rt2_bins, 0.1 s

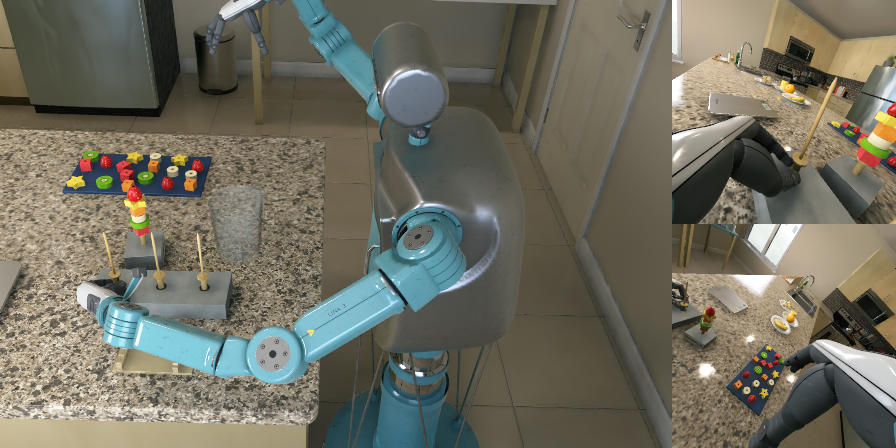R 448 -348 384, 0 0 -100, 100 0 0, 96, tips 15 -12 123, 21 106 124, 4 106 125. L 675 88 56, -8 -86 -50, -99 11 -2, 3, tips 16 -33 124, 17 -57 125, 6 -45 63. Base. Camera 258 1056 991, -3 -79 -62, -100 1 4

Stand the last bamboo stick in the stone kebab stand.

0 128 128 128 128 128 128 0 128 128 128 128 128 128 128 128 128 127 135 137 129 128 130 234 128 130 128 128 125 128 128 128 129 128 128 128
